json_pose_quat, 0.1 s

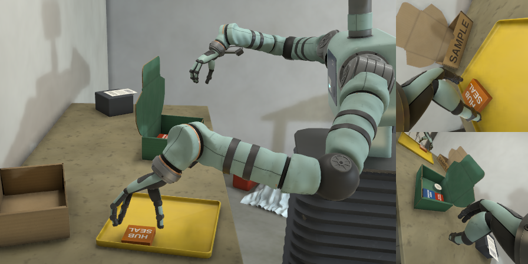R 523 -262 173, 13 12 -98, 71 68 18, 36, tips 13 15 105, 18 64 105, 4 64 105. L 535 518 45, -1 24 -97, -100 -4 0, 78, tips 13 5 104, 18 -84 106, 4 -87 106. Base. Camera 307 1300 537, 13 -93 -34, -99 -15 4
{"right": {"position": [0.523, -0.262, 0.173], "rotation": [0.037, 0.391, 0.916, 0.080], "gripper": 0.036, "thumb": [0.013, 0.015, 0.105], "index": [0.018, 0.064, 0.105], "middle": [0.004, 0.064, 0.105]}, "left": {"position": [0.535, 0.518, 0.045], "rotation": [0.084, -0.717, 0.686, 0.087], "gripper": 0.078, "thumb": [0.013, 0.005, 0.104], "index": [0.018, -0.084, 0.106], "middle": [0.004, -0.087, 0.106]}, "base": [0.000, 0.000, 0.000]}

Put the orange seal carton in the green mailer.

{"right": {"middle": [0.003, 0.064, 0.105]}, "left": {"position": [0.534, 0.519, 0.024], "rotation": [0.084, -0.718, 0.686, 0.087], "gripper": 0.069, "thumb": [0.013, -0.001, 0.104], "index": [0.018, -0.083, 0.106], "middle": [0.004, -0.083, 0.106]}}
